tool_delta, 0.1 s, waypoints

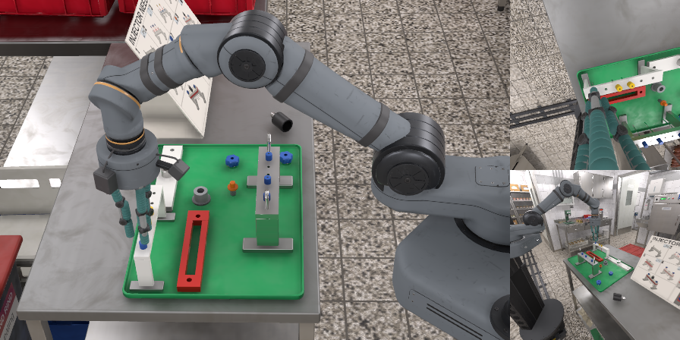R -234 955 1001, -1 100 1, -47 -1 88, 23. Camera 1090, -2 63 77, 100 3 0

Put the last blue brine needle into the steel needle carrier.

R500500528
